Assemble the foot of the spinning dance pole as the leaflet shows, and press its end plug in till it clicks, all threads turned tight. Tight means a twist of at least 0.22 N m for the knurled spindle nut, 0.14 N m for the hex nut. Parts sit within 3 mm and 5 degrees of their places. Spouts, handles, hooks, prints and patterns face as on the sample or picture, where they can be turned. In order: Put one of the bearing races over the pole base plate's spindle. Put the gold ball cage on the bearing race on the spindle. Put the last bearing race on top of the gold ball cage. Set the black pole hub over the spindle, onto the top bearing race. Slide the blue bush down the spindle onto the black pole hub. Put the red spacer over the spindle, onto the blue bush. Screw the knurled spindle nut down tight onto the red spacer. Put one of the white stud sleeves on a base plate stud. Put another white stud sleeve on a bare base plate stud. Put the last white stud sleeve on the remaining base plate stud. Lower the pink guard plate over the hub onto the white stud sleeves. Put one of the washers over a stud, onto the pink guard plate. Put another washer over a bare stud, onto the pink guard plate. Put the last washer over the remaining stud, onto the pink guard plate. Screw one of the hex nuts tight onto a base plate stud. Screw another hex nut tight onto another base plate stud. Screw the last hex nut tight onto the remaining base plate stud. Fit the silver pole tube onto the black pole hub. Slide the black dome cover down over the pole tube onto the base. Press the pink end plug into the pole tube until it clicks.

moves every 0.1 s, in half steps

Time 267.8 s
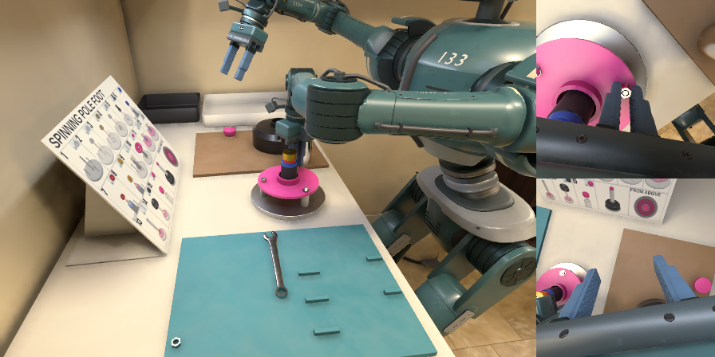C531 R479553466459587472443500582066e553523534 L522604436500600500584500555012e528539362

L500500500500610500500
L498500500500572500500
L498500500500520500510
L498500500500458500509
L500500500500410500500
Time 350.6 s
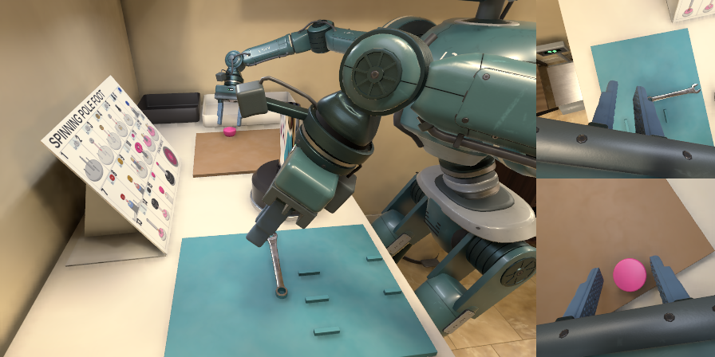C531 R469607514490586451402500519059e547537533 L501563322452587514529500596021e592525278

R498530502
R500522500
R500512500
hold
hold
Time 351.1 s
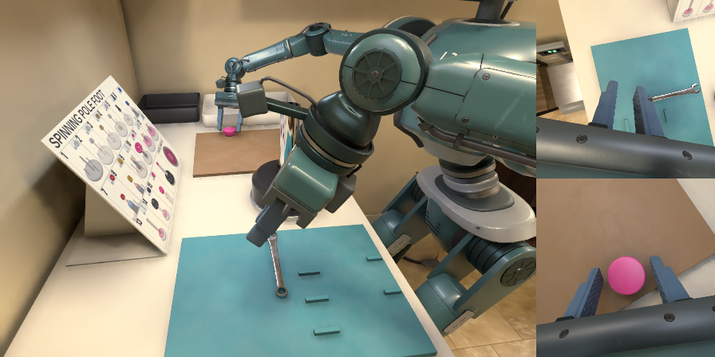C531 R469612514490586451402500519059e545539532 L501563322452587514529500596021e592525278

R500500500500500500460
R500500500500500500460
R500500500500500500460
R500500500500500500460
R500500500500500500490
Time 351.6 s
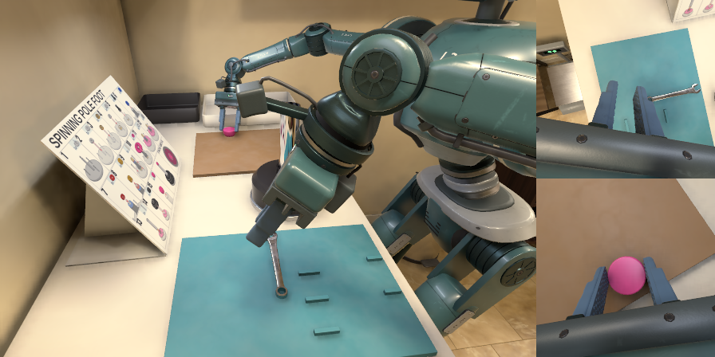C531 R469612514490586451402500519044e545539532 L501563322452587514529500596021e592525278

R500500500500500500490
R500500500500500500490
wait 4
R503478496
R508456489
R520440465
R534436441
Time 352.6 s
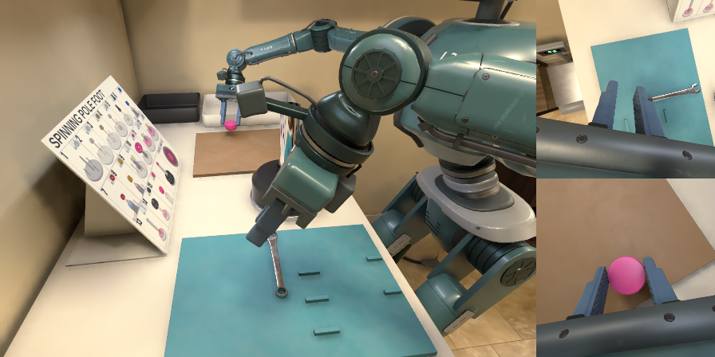C531 R472603509490587451402499519044e549536534 L501563322452587514529500596021e592525278

R542436426
R545440420
R545442418
R545442418
R547442418
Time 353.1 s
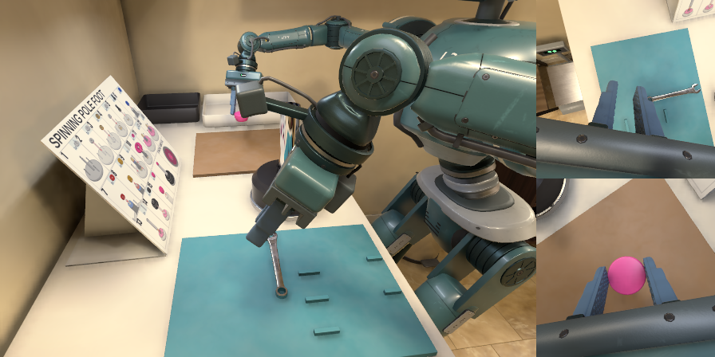C531 R484587488490587451402499519044e560535539 L501563322452587514529500596021e592525278

R547440420
R545440420e510490502
R545442420e502486500
R545442418e494482497
R545442418
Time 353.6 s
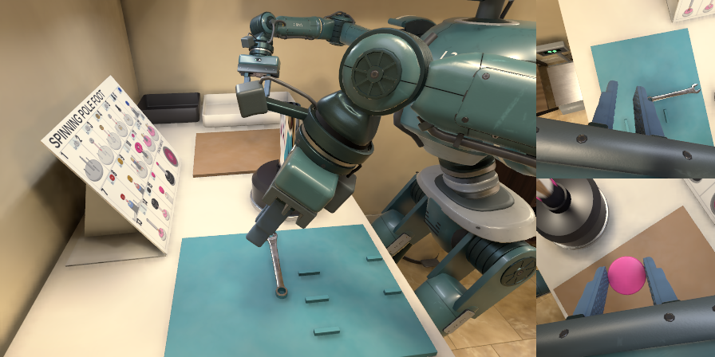C531 R496572468490587451402499519044e562533540 L501563322452587514529500596021e592524278

R545440418
R545440420498500500500
R545440420
R545442420
R545442420e468450475
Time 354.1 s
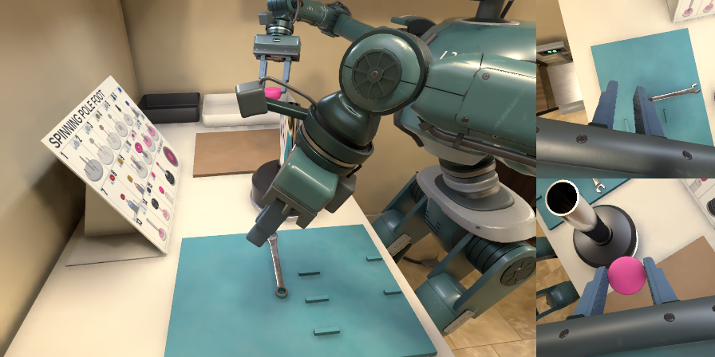C531 R508556447490587451402500519044e555525536 L501563322452587514529500596021e592524278

R545440420e467442468
R547442420e467440464
R544454424e469444463
R531486446
R517518470
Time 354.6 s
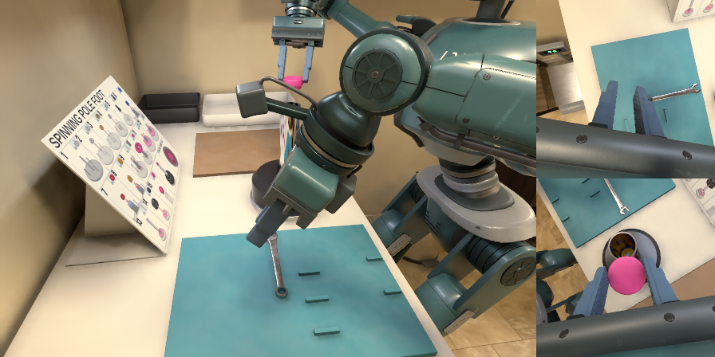C531 R518547429490587451402500519044e547511527 L501563321452587514529500596021e592524278

R506524491
hold
hold
hold
R495502481
R490504460
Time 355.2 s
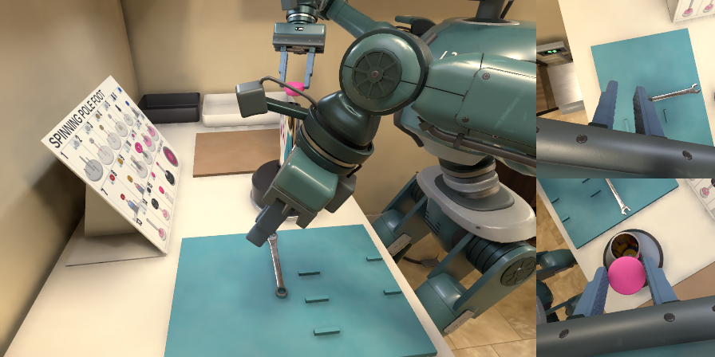C531 R518549428490586451402500519044e546511526 L501563322452587514529500596021e592524278

R488508449
R489512458
R494514475
R497514491
R500516500
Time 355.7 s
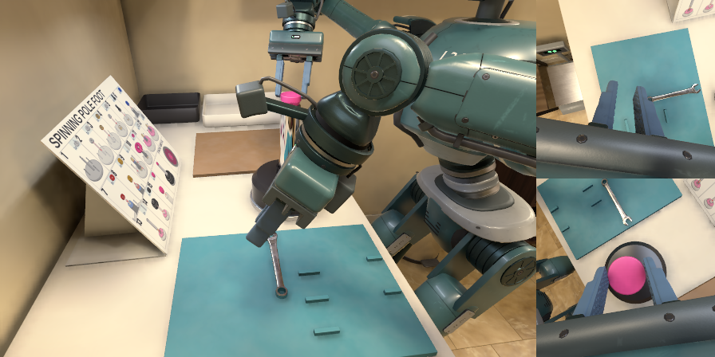C531 R516552419490587451402500519044e539508519 L501563322452587514529500596021e592524278

R500514502
R502508500
hold
R500500500
hold
hold
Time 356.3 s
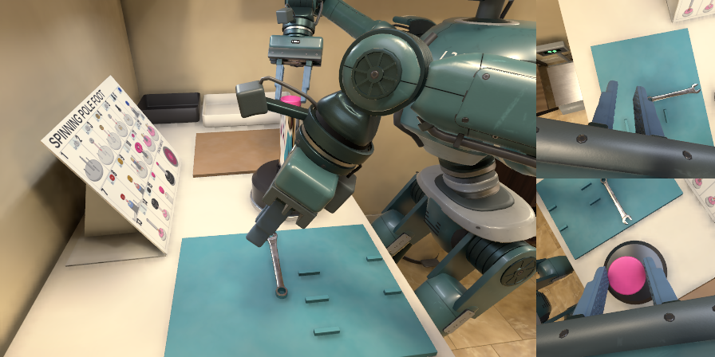C531 R516554419490587451402500519044e539509520 L501563322452587514529500596021e592524278

R500504500
R500508500
R500512500
R500514500
R500520500
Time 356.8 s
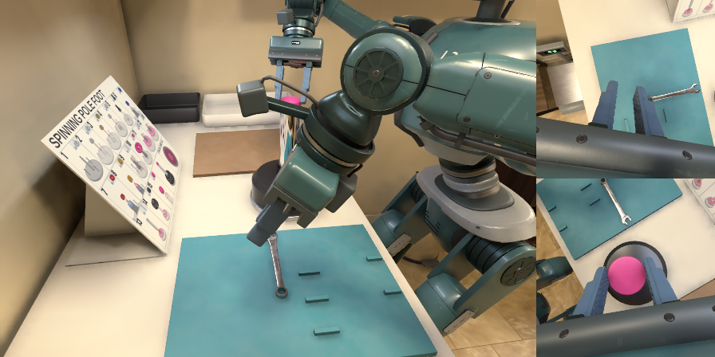C531 R516555419490586450402499519044e539509520 L501563322452587514529500596021e592524278

R500522500
R500524500
hold
hold
R502512500e502494498
R502504502
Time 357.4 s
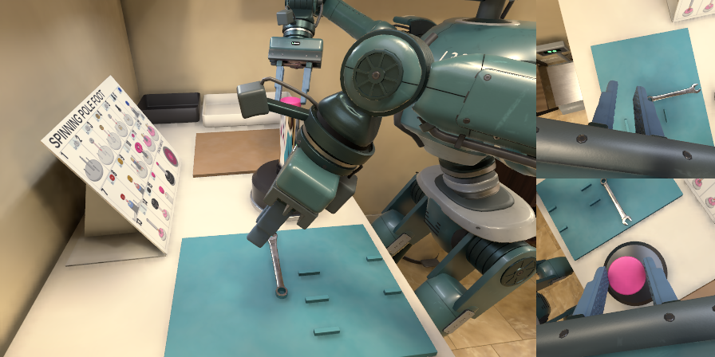C531 R516555419490586450402500519044e539509520 L501563322452587514529500596021e592524278

R502502500
hold
hold
hold
R500502502502500500510
hold
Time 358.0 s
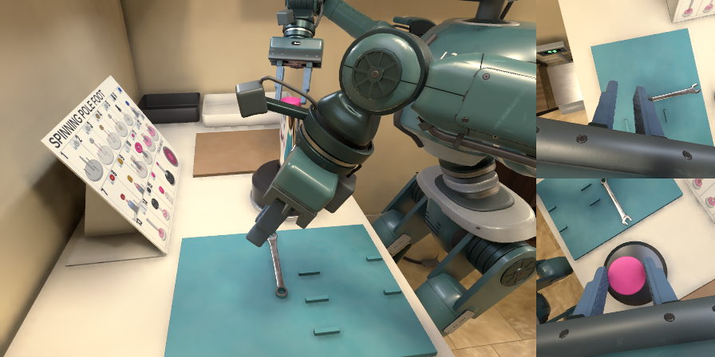C531 R516555419490586450402499519044e540509520 L501563321452587514529500596021e592525278

hold
hold
hold
hold
R500496502
R502484511
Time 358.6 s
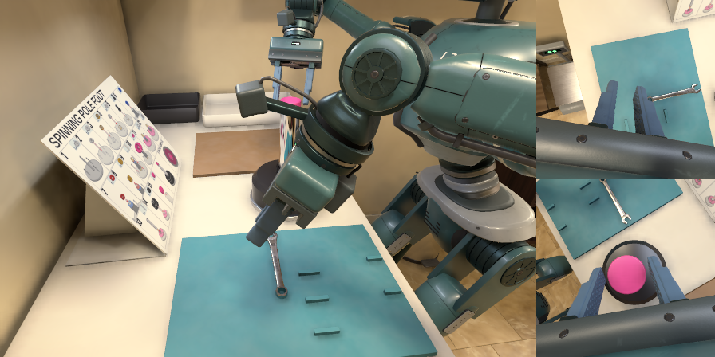C531 R516555419490587451402499519054e540508520 L501563322452587514529500596021e592524278

R504472523
R504466549
R503464573
R502468589
R502474591
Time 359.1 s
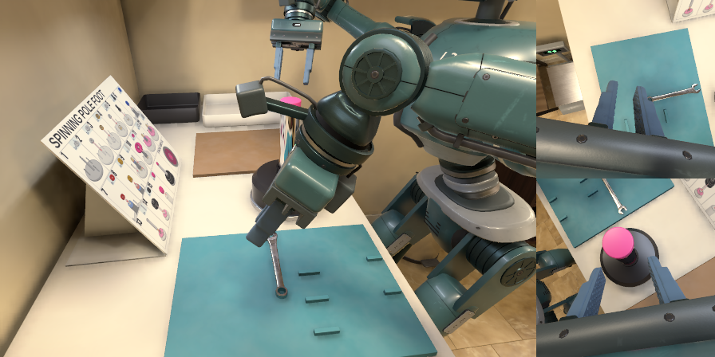C531 R517547433489586451402499519054e549514530 L501563322452587514529500596021e592525278

R502478591
R501478585
R499482569500500498500
R501488547
R500496524
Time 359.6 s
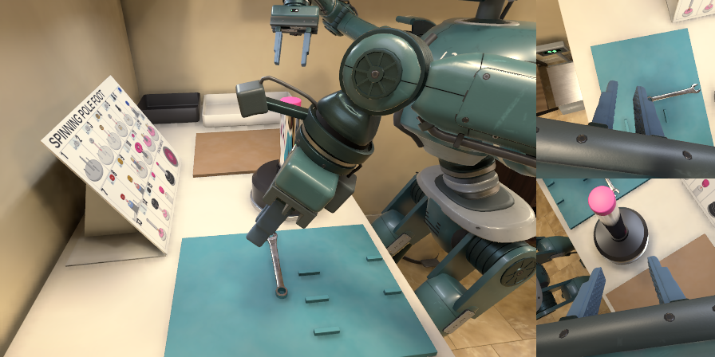C531 R517542452490586450402500519054e560525538 L501563322452587514529500596021e592525278

hold
hold
hold
R500500500
hold
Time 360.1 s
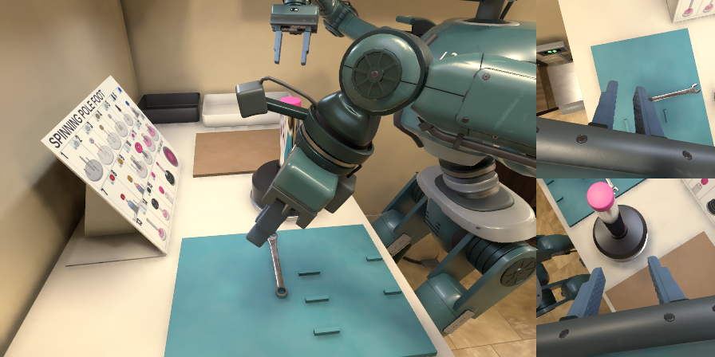C531 R517542454490586451402500519054e561525538 L501563322452587514529500596021e592525278

hold
hold
hold
hold
hold
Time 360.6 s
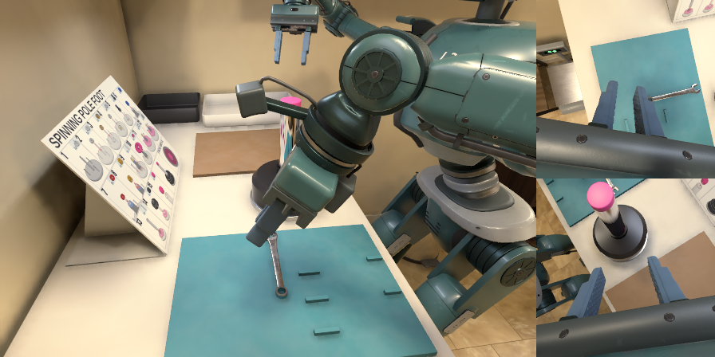C531 R517542454490586451402500519054e561525538 L501563322452587514529500596021e592525278

done
